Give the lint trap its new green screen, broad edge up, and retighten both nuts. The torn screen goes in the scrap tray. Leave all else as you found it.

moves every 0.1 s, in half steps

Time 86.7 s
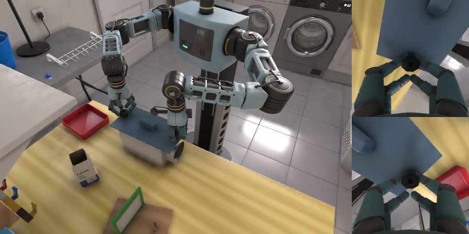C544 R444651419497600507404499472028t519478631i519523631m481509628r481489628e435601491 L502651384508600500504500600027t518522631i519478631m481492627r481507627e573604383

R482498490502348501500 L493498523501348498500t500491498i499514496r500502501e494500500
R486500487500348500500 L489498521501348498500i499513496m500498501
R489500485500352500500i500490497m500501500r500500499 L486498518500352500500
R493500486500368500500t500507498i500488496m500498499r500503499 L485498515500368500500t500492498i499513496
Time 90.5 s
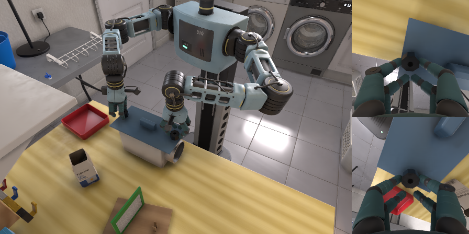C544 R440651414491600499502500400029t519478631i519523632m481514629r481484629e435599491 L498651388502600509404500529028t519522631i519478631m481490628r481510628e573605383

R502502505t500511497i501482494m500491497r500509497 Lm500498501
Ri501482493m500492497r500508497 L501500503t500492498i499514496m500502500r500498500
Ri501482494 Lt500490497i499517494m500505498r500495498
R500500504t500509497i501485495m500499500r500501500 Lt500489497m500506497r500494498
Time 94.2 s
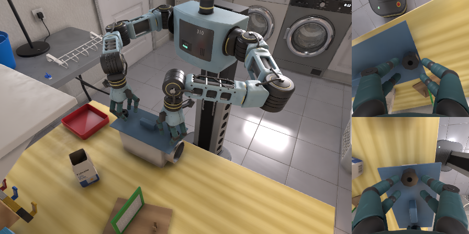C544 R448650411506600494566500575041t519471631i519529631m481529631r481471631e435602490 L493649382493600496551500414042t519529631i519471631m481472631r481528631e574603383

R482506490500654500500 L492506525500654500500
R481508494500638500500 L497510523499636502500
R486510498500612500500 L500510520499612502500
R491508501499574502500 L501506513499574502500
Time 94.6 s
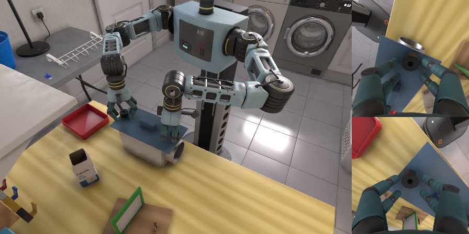C544 R445651410501600492599500514041t519471631i519529631m481529631r481471631e435603490 L493651385491600502483500402042t519529631i519471631m481472631r481528631e574604383

R495504502499540502500
L501500507500518500500
L500500504
hold
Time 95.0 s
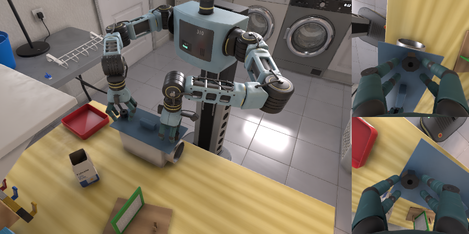C544 R445651410500600492600501502041t519471631i519529631m481529631r481471631e435603490 L493651385492600503471500404042t519529631i519471631m481472631r481528631e574604383

hold
hold
R497498501499518497500t500505500i500495500m500495500r500505500 L500498504498508499500t500495500i500505500m500505500r500495500
R496498500499534497500 L500496504498514499500
R496498500501534498500t500505500i500495500m500495500r500505500 L500496504498514499500t500495500i500505500m500505500
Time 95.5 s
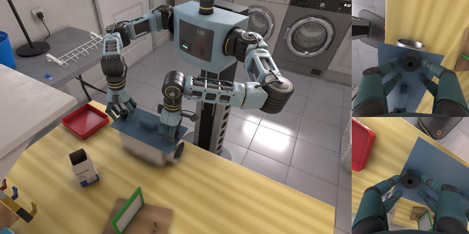C544 R445651409500600491600500492033t519475631i519525631m481525631r481475631e435603490 L493651385492600503467500406034t519525631i519475631m481475631r481524631e573604383

R497498503500518500500t500505500i500495500m500495500r500505500 L500498504500506500500t500495500i500505500m500505500r500495500
R501498503500486500500t500502500i500498500m500498500r500502500 L500498500500480500500t500496500i500505500m500504500r500496500
R507498503500452500500t500503499i500494498m500494498r500506498 L500498496500450500500t500497499i500505499m500506499r500495499
R513498505500414500500t500508498i500487496m500488496r500512496 L499498491500414500500t500492497i500512496m500512496r500489496e498492499
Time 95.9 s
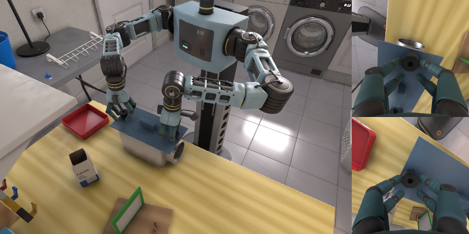C544 R445651409501600492600500501029t519477631i519523631m481520630r481480630e435603490 L493651385492600502478500402029t519523631i519477631m481481631r481519630e573604383

R518500508498382499500t500512496i500480493m500482493r500518493 L499498487500386500500t500487496i500519493m500518493r500483494
R519498512498362499500 L503498484498366499500t500488496i500519493
R520498515498354499500t500514495i500478492m500489496r500511496 L507498483498358499500t500486496i500521493m500511496r500489496
R516498520500350500500t499513496m500495499 L511498485498354499500i500520493m500505498r500495498
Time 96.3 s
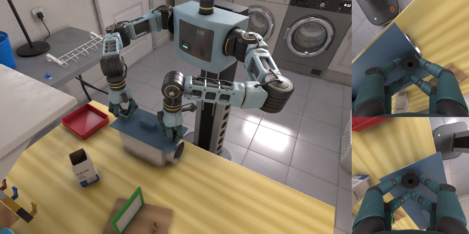C544 R448651410506600494575500566027t519479630i519522631m481506626r481494626e435603490 L493651382493600496546500411027t518521631i519478631m481494626r481507626e573603383

R512498523500350500500r500504499 L514498487499352502500t500488496i500518494m500502499r500498499
R510498524498350499500i500480493m500497499 L517498490499352502500t500490497i500516495m500499500r500500501
R504498526498350499500t500511497i500482494m500498500r500502500 L520498493500352500500t500491498i500514496m500498501r500502501e500500500
R500498526498348499500t500510497i500484495m500500501r500501500 L520498498500352500500t500492498i500512496m500497501r500503501e494494500
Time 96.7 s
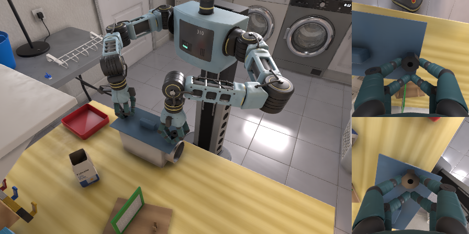C544 R449651414509600500504500600027t518479631i519522631m481507627r481493627e435603490 L496651379497600492595500470027t518521631i519478631m481493627r481508627e573604383

R496498524498348499500t500509497i500485495m500501500r500499500 L522498500500352500500t500493498i500511497m500497502r500503501
R492498525500348500500t500509498i500486496m500502500r500498500 L522498505498352499500t500494498i500510497m500496501r500504501
R489498521500348500500t500508498i500487496m500502500r500498501 L520498509500352500500m500497501r500503501
R485498520500348500500m500502501r500498501 L518498514500352500500
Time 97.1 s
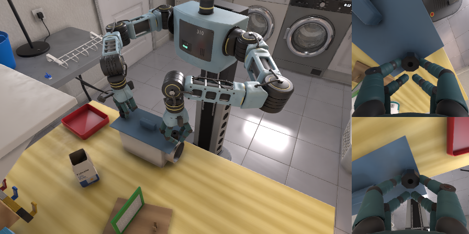C544 R448651417506600506430500572027t518478631i519522631m481509627r481491627e435602490 L499651380504600493588500547028t518522631i519478631m481489628r481512628e573604383

R483498515500350500500m500501500r500499500 L517498516500352500500t500491498i500514496m500503499r500497499
R480498511498350499500t500509498i500486496m500499500r500501500 L514498519498352499500t500488496i500518494m500508497r500492497e496504500
R477498508498350499500 L510498522498352499500t500487496i500519493m500508497r500492497e494498500
R477500503500348500500i499485496 L505498524500352500500t500488496i500518494m500505498r500495498
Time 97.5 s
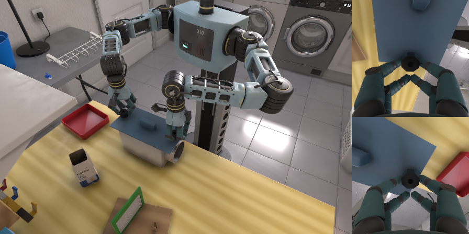C544 R445651418500600508400500499027t518478631i519522631m481508627r481492627e435601490 L501651383508600497528500596027t518521631i519478631m481494626r481507627e573604383

R478500500500352500500i499486496m500501500 L503498525500354500500t500490497i499515495m500500501r500500501
R483500495500370500500t500507498i499488497m500503501r500498501 L500498522500372500500t500492498i499513496m500498501r500502501
R487498495500394500500t500506499i499490498m500504502r500495502 L497498518500394500500i499511497m500496501r500503501
R493498497500430500500t500505499i499492498m500505502r500494502 L497498512500430500500t500493498i499510497m500496501r500504501
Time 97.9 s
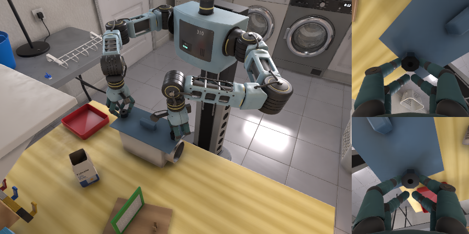C544 R442651417495600506423500437028t518478631i519522631m481511628r481489628e435600490 L501651386508600503463500593027t518522631i519478631m481491628r481509628e573605383

R496498500500460500500i499492498 L499498508t501494499i499509498m500496502r500505502
Rt500504499i499493498m500504501r500497501 Li499509498m500497501r500503501
Ri499493498 Lt500492498i499512497m500501500r500499500
Rt500506499i499491498m500499500r500500499 Li499511497m500501499r500499499
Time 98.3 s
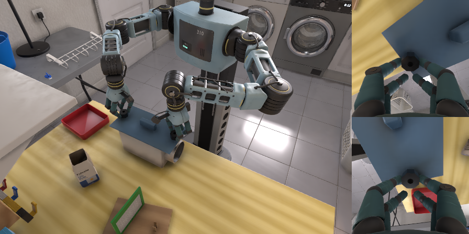C544 R441651417494600506431500428028t518478631i519522631m481515629r481486630e435600490 L501651386507600504453500588027t519522631i519478631m481489629r481512629e573605383

Rt500507498i499489497m500497499r500502499 Lt500493498i499510497m500500499
R501500503i499488497m500496499r500503499 Lt500494498i499509497m500498500r500502500
Ri499489497m500498499 Li499509498
Ri499489497r500501500 Lt500493498i499511497m500501500r500499500
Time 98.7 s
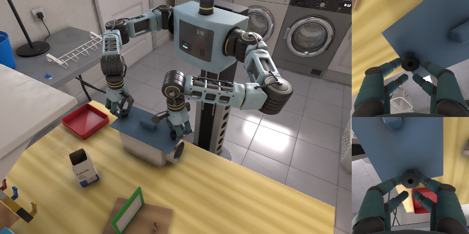C544 R441651417494600506431500428028t518478631i519522631m481512629r481488629e435600490 L501651386507600504453500588028t519522631i519478631m481488628r481513628e573605383

Rt501505498i498490497m500501500r500499500 Lt500490497i499515495m500505498r500495498
Ri498491498m500502501 Lt500489497i499518494m500507498r500493498
Rt500505499i498491498r500498501 Li499517494
Rt500508498i498487496m500497499r500503499 Lt500490498i499515495m500501500r500499500
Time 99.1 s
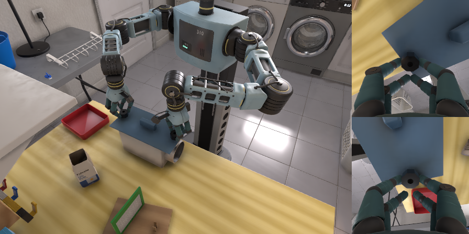C544 R441651417494600506431500428028t519478631i519522631m481513629r481487629e435600490 L501651386507600504453500588027t519521631i519478631m481493627r481507627e573605383

R501498503t500511497i498482494m500492497r500508497 Lt500492498i499513496m500498501r500502501
R501496503i498482494m500493497r500507497 L501496503t500494499i499510497m500495502r500505502
R501494503t500510497i498485495m500497499r500503499 L501494503t500495499i499508498m500494502r500506502
R501492503t500508498i498488496m500503501r500497501 L501492503t500496499i499506498m500493502r500507502
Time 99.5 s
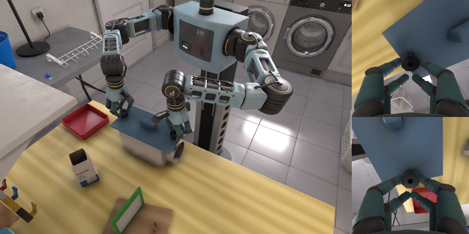C544 R441651417494600506431500428027t519478631i519522631m481508627r481493627e435600490 L501650386507600504453500588028t519522631i519478631m481489629r481512629e573605383

Rt500506499i498490497m500505502r500495502 Lt500497499i499505499m500494502r500506502
Rt500505499i498491498m500506502r500494502 Li499505499
R500498504i498492498m500505502r500495502 Lt500494498i499510497m500502499r500498499
Rt500505499i498493498 Lt500492498i499514496m500507498r500494498
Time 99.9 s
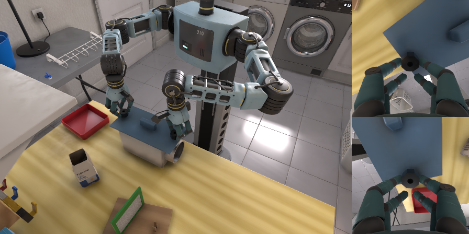C544 R442650417494600506431500428028t519478631i519522631m481513629r481487629e435599490 L501650386507600504453500588028t519522631i519477631m481486629r481515630e573605383

Rt500506498i498491497m500501500r500499500 Lt500491497i499515495m500508497r500492497
Ri498490497m500499499r500501499 Lt500490497i499516495m500507497r500493497
Rt500507498i498489497m500498499r500502499 Lt500491498i499514496m500503499r500497499
Rt500508497i498486495m500495498r500505498 Lt500493498i499512496m500499500r500501500
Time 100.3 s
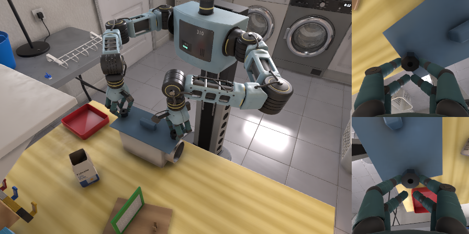C544 R441650417494600506431500428028t519478631i519522631m481513629r481488628e435599490 L501650386507600504453500588027t519521631i519478631m481493627r481508627e573605383

Rt500510497i498483494m500493497r500507497 Li499511497m500496502r500504502
Ri498483494r500506498 Lt500495499i499509498m500495502r500505502
Rt500511497i498482494m500496498 Li499508498m500495502r500505502
Rt500510497i498483494 Li499508498
Ri498485495m500500501r500499500 Lt500495499i499508498
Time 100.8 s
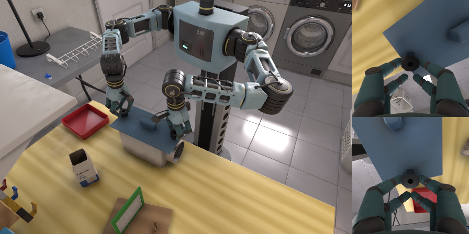C544 R441650417494600506431500428027t519478631i519522631m481507626r481493627e435599490 L501650386507600504453500588028t519522631i519477631m481487629r481514629e573605383

R501490503t500509498i498486496m500501501r500499501 L501492503i499509498
R500480504500504500500t500508498i498486496m500502501r500498501 L501486503t500494498i499510497m500501499r500499499
R496468514497524501500i498487496 L507480499i499510497
R491462527495552502500t500507498i498488496m500503501r500498501 L516478494i499510497
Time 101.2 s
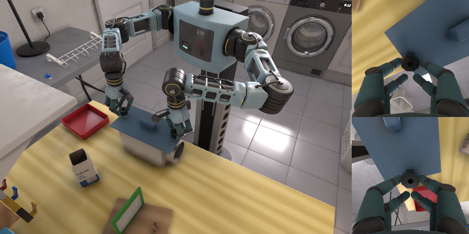C544 R441647418495600506427500432027t519478631i519522631m481509627r481491627e435598490 L502648386507600504453500588028t519522631i519477631m481488629r481513629e573605383

R484468543493584501500i498489497m500503501r500497501 L527480487t500493498i499512496m500503499r500497499
R479480554491608501500t500506499i498489497 L538486481t500491498i499515496m500504499r500495499
R477494560489624500500i498489496 L547500476i499515495m500505498
R479502561489632500500t500508498i498487496m500499500r500501500 L555518471i499515495m500503499r500497499
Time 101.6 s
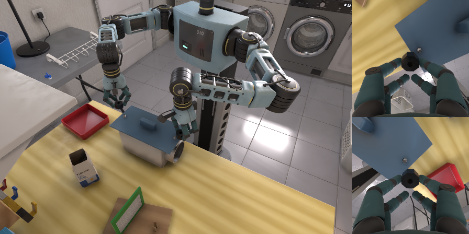C544 R438644425497600503402497482028t519478631i519522631m481511628r481489628e429598498 L507647382507600504453500588027t519521631i519478631m481492627r481509628e578604383

R481512555492634499500i498487496 L556534469t500492498i499513496m500499500r500501500
R484520548494636498500i498488497 L556546469t500494498i499510497m500496501r500504501
R488532538495636496500t500508498i498488497 L553554472t500496499i499508498m500494502r500506502
R489540530495636496500t500507498i498489497m500501500r500499500 L549558475i499506498m500494502r500506502
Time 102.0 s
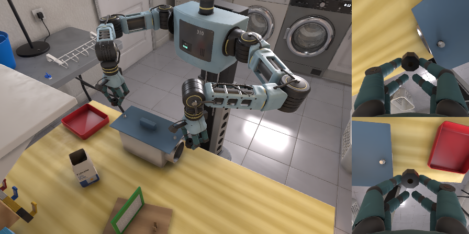C544 R436648432499600500415499552028t519478631i519522631m481510628r481490628e424600506 L516654377507600504453500588028t519522631i519478631m481488628r481513629e587605385

R492548525496636494500t500506499i498490497m500503501r500497501 L544562477t500494498i499509497m500499501r500501500
R493552521496636494500t500505499i498491498m500504501r500496501 L541566480t500491498i499513496m500504499r500496499
R495556517496636494500i498492498 L536568482t500491497i499515495m500506498r500494498e528504510
R496560514499636493500i498492498 L533568483i499515495m500505498
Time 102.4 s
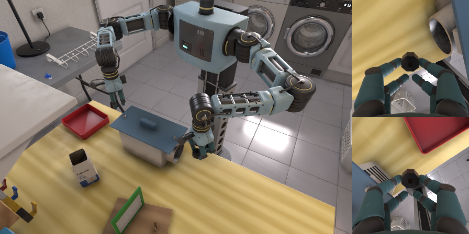C544 R435656435502600498471503596028t519478631i519522631m481513629r481487629e423605511 L522664374507600504453500588027t519521631i519478631m481490628r481510628e593607387

R497566512499636491500t500506498i498490497m500499500r500501500 L528570486t500492498i499514496m500502499r500498499
R496570509499634491500t500508498i498488496m500497499r500503499 L524570490t500493498i499512496m500499500r500501500
R496580509500630489500i498487496m500496499r500504499 L518572494i499511497m500498501r500502501
R496588509502622490500i498486496 L512570498t500494498i499511497m500497501r500503501
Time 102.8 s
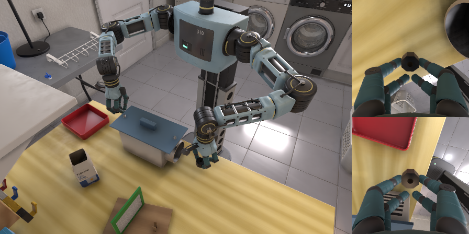C544 R434668436505600495541502591027t519478631i519522631m481511628r481489628e422611514 L526676372508600504453500588027t519521631i519478631m481490628r481510628e595608388

R499596508501592492500i498487496r500501499 L506560500i499511497
R500596506502558496500t500507498i498489497m500501500r500499500 L502548501i499511497m500499501
R500580504501530498500t500506499i498491498m500503501r500497501 L501534503t500492498i499514496m500502499r500498499
R500560504t500505499i498492498m500504502r500496502 L501526503t500491498i499515496m500504499r500497499
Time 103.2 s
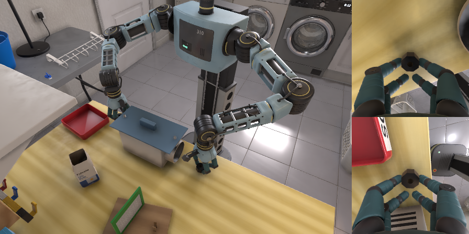C544 R434682436506600495569500573028t519478631i519522631m481512628r481489628e423617515 L526684371507600504453500588027t519522631i519478631m481490628r481511628e594611388

R501538503i498492498m500504501 L501516503i499515496r500496499
R501522503i498492498 L501510503i499515495
R501510503t500504499i498493498m500502500r500498500 Lt500492498i499513496m500499500r500501500
Ri498493498 Lt500494498i499511497m500496501r500504501
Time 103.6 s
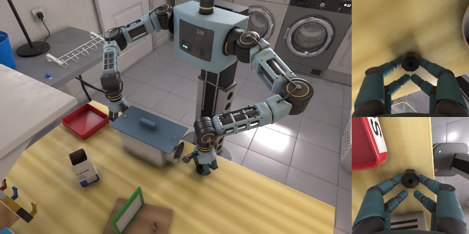C544 R434685436506600495570500572028t519478631i519522631m481515629r481486630e424619515 L526685371507600504453500588027t519522631i519478631m481492627r481509627e594611388

Rt500505499i498492498 Lt500495499i499508498m500494502r500506502
Rt500507498i498489497m500497499r500503499 Lt500496499i499507498m500494502r500506502
Rt500509497i498486495m500494498r500506498 Lt500493498i499510497m500499500r500501500
Ri498485495m500494498r500506498 Lt500491498i499513496m500504499r500496499
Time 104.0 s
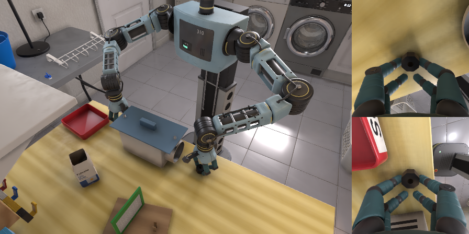C544 R434686436506600495569500572027t519478631i519522631m481512628r481489628e424619515 L526685372507600504453500588028t519522631i519478631m481487629r481514629e594611388

R499500502498500499500t500506498i498489497m500497499r500503499 Lt500493498i499511497m500504499r500496499
Rt500502500i499497500m500502501r500498501 Lt500498499i500504499m500501500r500499500
Rt500499500i500501500m500505501r500495501 Lt500502500i500499500m500496501r500504501
R501500503t500497500i500504500m500507501r500493501 Lt500504500i500496500m500493501r500507501
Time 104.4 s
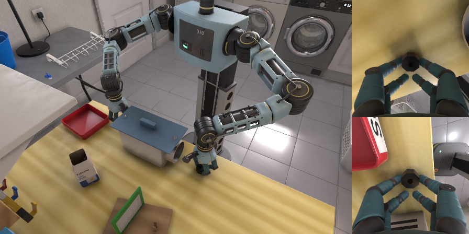C544 R434686436506600494569500572030t519477631i519523631m481513629r481488629e424620515 L526685372507600504453500588030t519524631i519477631m481488629r481513629e594611388

Rt500495500i500506500m500508501r500492501 Lt500505500i500494500m500492501r500508501
Rt500492500i500508500m500512502r500487502 Lt500507500i500492500m500487501r500512501
Rt500493500i500508500m500511502r500489502 Lt500507500i500492500m500488502r500511502
Rt500494500i500507500r500491502 Li500493500
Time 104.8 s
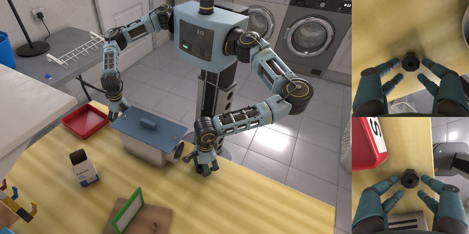C544 R434686436506600494569500572044t519469631i519530631m481525630r481476631e424620515 L526685371507600504453500588045t519531631i519470631m481476630r481525630e594611388

R499498502m500505501r500495501 Lt500501500m500495501r500505501
R499490502r500497500 L501488503t500499500m500497500
R499476502t500501500i500498500m500499500r500501500 L499474502i500502500m500501500r500499500
R498452504499496502500t500506499i500491498m500493498r500507498 L498446504500502500500t500495500i500509499m500507499r500493499
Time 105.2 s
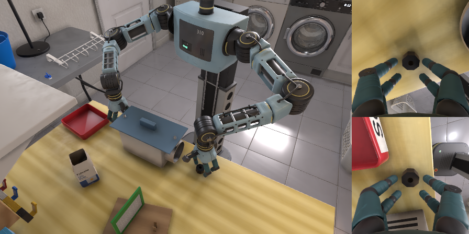C544 R434684436506600494569500572048t519468631i519532631m481527631r481473631e424619515 L526684371507600504453500588046t519531631i519468631m481473631r481527631e594611388

R492428508497486503500t500509498i500486497m500488497r500512497 L496418505499508502500t500492498i500514497m500512497r500488497
R473402517492456510500t500501500i500498500m500501500r500499500 L487386510502522505500t500499500i500502500m500497500r500503500
R453386524487424516500t500499501i500503501m500507501r500493501 L476362516503536508500i500497501m500493501
R442372525485398524500 L463348521503548512500
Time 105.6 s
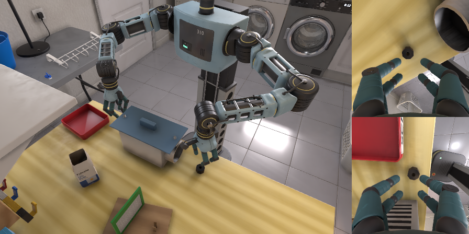C544 R429669438503599490549507587039t519471631i519527630m481525630r481474631e421614519 L524666372505600504463498593038t519528631i519473631m481474630r481526631e596607388

R442368519486384529500m500505501 L452346527505556515500e475466487
R454364500488378534500 L430360538505562515500
R472364479489376537500 L407382550504564517500
R494370458492378540500 L385418562502564516500
